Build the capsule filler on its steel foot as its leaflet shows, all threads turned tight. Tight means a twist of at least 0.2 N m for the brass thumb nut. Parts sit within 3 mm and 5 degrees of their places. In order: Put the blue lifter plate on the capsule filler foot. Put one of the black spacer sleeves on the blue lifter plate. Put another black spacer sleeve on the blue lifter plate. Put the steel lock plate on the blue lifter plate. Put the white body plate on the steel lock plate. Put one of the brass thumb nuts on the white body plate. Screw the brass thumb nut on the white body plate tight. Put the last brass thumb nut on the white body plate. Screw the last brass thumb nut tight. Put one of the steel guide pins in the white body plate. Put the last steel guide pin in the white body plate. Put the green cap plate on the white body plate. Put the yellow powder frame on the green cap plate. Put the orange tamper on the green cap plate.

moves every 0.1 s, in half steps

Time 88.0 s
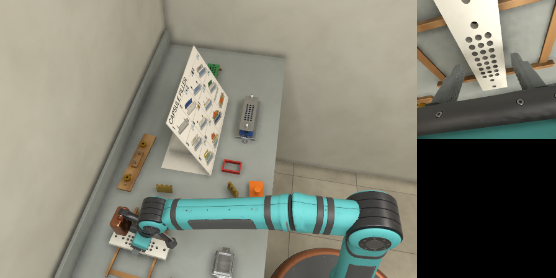C551 R446792376468594509473500404073

R502522499
hold
hold
R502498499500500500473
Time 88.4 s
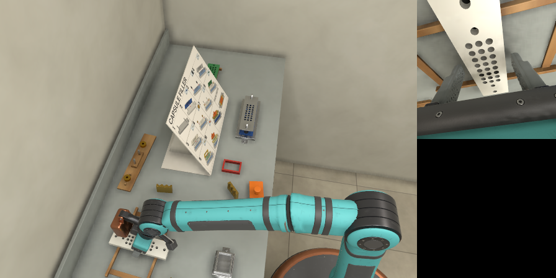C551 R446794376468594509473500404073

hold
hold
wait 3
R502468499
R506436500500502500500
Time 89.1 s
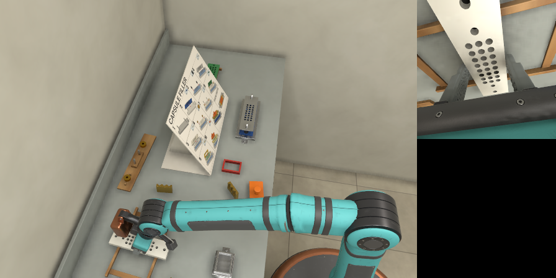C551 R446794377468594509473500404056

R524406512501508502500
R549394526501514502500
R580408545500522500500
R603426560500528500500
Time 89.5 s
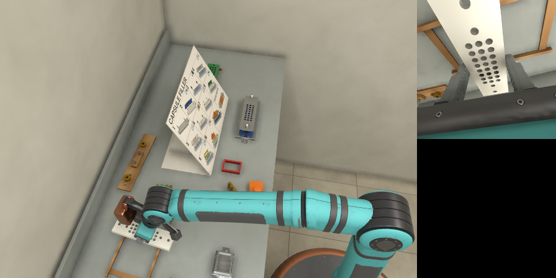C551 R452778380468594511467500406056

R618450571500534500500
R625464575500536500500
R628472578502538499500
R629478579502538499500
